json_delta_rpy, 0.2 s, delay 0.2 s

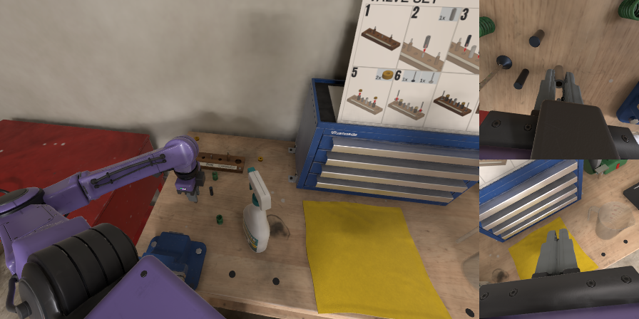R 462 -227 1272, 76 7 -64, 9 -100 -1, 4. L 360 401 921, 0 0 -100, -89 -46 0, 15. Base. Head 35 48. Camera 115 45 1547, 55 38 -74, 57 -82 0

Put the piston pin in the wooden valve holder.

{"left": {"position": {"x": -0.8, "y": -0.6, "z": 10.4}, "grip": 0.11}}
